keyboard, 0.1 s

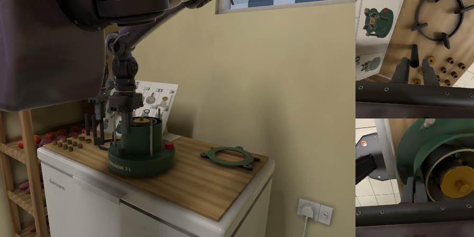R -167 247 786, 0 100 0, 57 0 82, 3. L -351 279 1085, 0 100 0, -24 0 -97, 29. Base. Camera 407, 0 25 97, 100 -2 0

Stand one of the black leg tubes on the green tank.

R> x2 L> f6
